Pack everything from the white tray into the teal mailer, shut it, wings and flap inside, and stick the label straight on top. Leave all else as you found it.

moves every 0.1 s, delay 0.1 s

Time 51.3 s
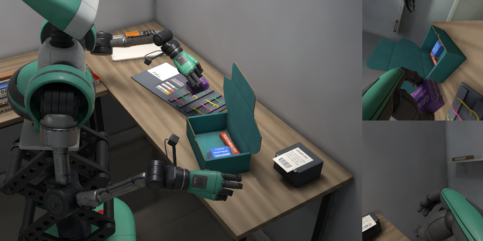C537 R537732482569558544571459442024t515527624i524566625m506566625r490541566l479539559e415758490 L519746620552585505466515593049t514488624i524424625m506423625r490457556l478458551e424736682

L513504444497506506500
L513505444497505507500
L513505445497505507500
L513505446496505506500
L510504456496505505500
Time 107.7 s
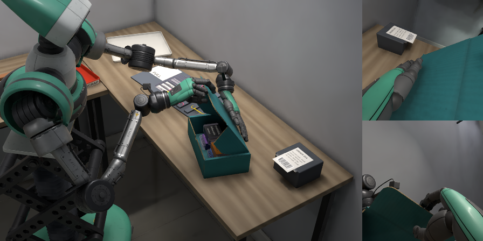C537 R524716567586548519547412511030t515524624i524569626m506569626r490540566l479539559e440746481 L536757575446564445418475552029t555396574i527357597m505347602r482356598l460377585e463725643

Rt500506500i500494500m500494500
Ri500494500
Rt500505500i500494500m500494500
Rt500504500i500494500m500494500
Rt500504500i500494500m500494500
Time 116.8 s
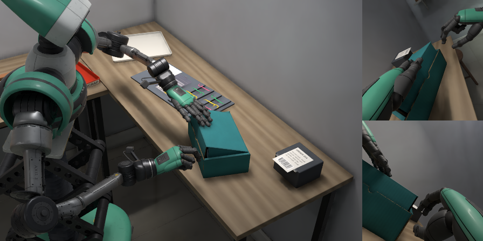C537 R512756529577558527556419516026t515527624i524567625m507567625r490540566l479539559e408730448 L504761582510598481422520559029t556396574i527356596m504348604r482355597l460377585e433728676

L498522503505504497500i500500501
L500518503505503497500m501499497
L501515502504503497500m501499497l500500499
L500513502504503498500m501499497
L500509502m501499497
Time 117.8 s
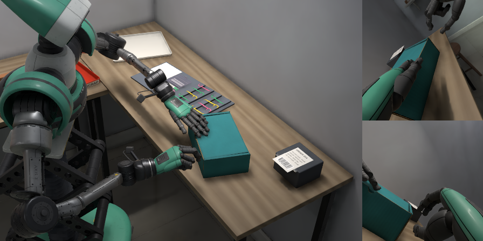C537 R511757529577559527556419516026t515527624i524567625m507567625r490540566l479539559e408730448 L503771584517598488428521566030t556396574i527356596m504344599r482355597l460377585e431730676

R507494486498496503500 L502477503502502501500i500501502m502500499
R516491480498493504500 L507476511504509500500i500501501m500498499
R526488479499492504500 L512483520506516499500m499499501
R534488483499492502500 L516489526507519499500m498500502l500500499
R538491489500493500500 L517490527507519499500m499503504
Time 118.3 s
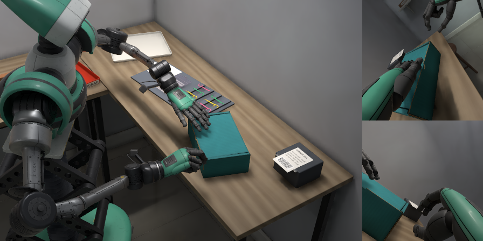C537 R519753522570563532559423524026t515527624i524567625m507567625r490540566l479539559e411722444 L507763590516598493438516577030t556396574i527357597m505344598r483355597l460378586e434721679

R540493494501494497500 L516491527507519499500m499503504
R540495496502495496500 L516491526507519498500
R540498497501496496500 L516491527506520498500
R540501497500497497500 L516491527506520498500l500500501
R540500499500498498500e524535545 L516492527507519499500
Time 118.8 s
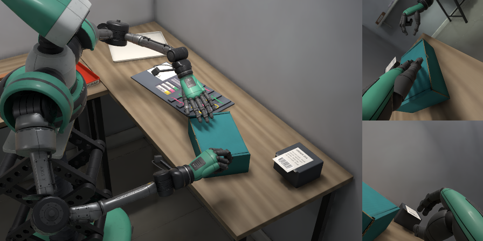C537 R539750519569560540553420528026t515527624i524567625m507567625r490540566l479539559e418742461 L515758604517599499467507594029t556396574i527357597m504347602r483355597l460377585e437717680

R538497500500498498500e529517534 L515492525507518498500
R531496500499498499500e527504521 L513493521506515499500
R522494499e521498511 L509494515504511499500
R511496500 L504498508502506499500l500500499
hold
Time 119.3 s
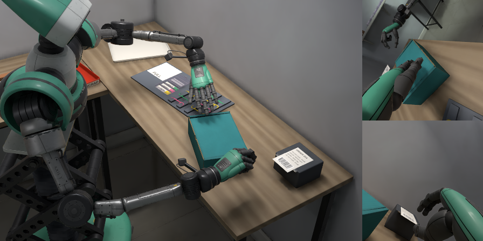C537 R555749519569559542550419530026t515527624i524567625m507567625r490540566l479539559e430746471 L522755615519598503492498600029t556396574i527357597m504347602r483355597l460378586e442715677

L500500501501500500500
hold
hold
hold
R500500500 B505501500
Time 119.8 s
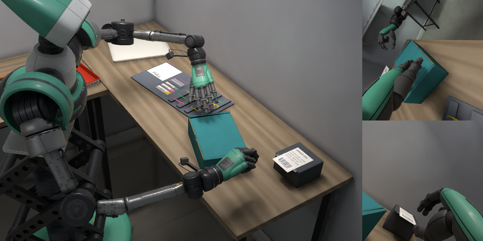C537 R555749519569559542550419530026t515527624i524567625m507567625r490540566l479539559e430746471 L522755615519598504493497600029t556396574i527357597m504347602r483355597l460378585e442715677

B514504500
B523507501
B529509501
L503502501 B532509501
B530508501
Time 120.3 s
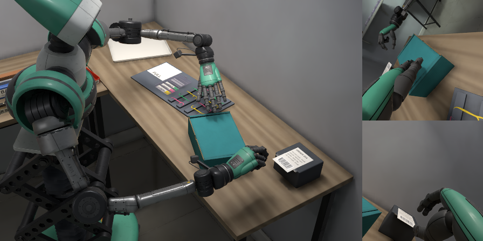C537 R569749523569559542551419531026t515527624i524567625m507567625r490540566l479539559e441746475 L535755619519598504492497600029t556396574i527357597m504347602r483355597l460378585e453715680

B524507501
B514504500
hold
hold
hold
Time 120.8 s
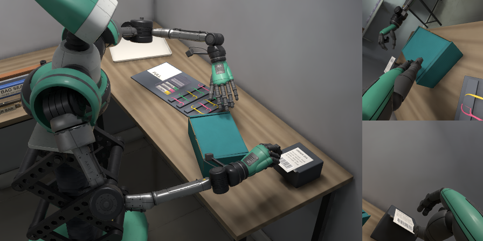C537 R574749524569559542550419531026t515527624i524567625m507567625r490540566l479539559e448746476 L540755621519598504492497600029t556396574i527357597m504347602r483355597l460378585e460715682

hold
hold
hold
hold
hold
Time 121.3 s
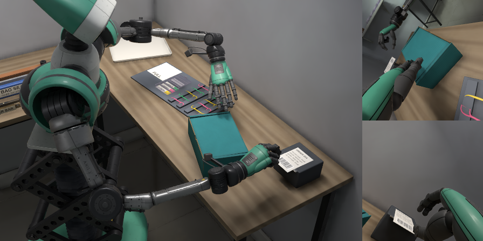C537 R574749524569559542550419531026t515527624i524567625m507567625r490540566l479539559e448746476 L540755620519598504492497600029t556396574i527357597m504347602r483355597l460378585e460715682

hold
hold
R501506501501500498500
R502513503502500496500
R503521504504500494500
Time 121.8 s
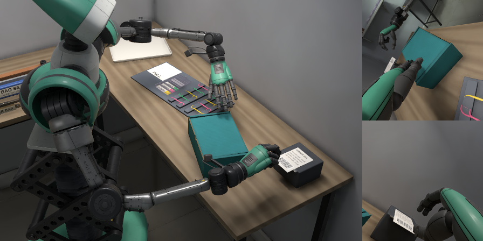C537 R574752525571556543547417529026t515527624i524567625m507567625r490540566l479539559e448750481 L540755620519598504492497600029t556396574i527357597m504347602r483355597l460378585e460715682

R504523504504501493500
R503522504504501494500
R502516503503501495500
R501509502
hold
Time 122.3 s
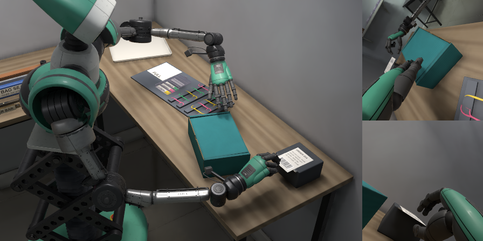C537 R575760526576547545541412524026t515527624i524567625m507567625r490540566l479539559e447756497 L540755620519598504492497600029t556396574i527357597m504347602r483355597l460378585e460715682

hold
hold
R505500503
R511500506
R515500509500499499500
R515500509e516492504
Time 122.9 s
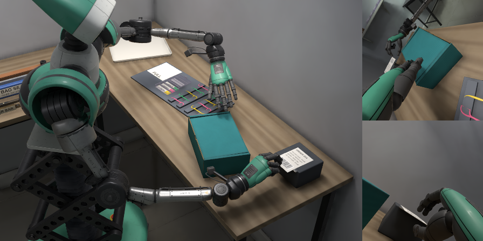C537 R579760529576547546540412524026t515527624i524567625m507567625r490540566l479539559e451755499 L540755620519598504492497600029t556396574i527357597m504347602r483355597l460378585e460715682

R514501508
R512501506
R507500505
R503499502
hold
